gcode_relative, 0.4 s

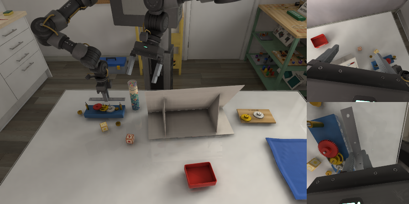R 368 -180 56, 0 0 -100, -97 -23 0, 24. L 530 116 349, 56 -18 -81, -30 -95 0, 110. Base. Camera 1126 356 758, -72 -24 -65, -27 96 -5

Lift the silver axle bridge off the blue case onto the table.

T1 G91 G1 X-12.2 Y-3.1 Z-32.2 A0.0 B0.0 C0.0 S17.6
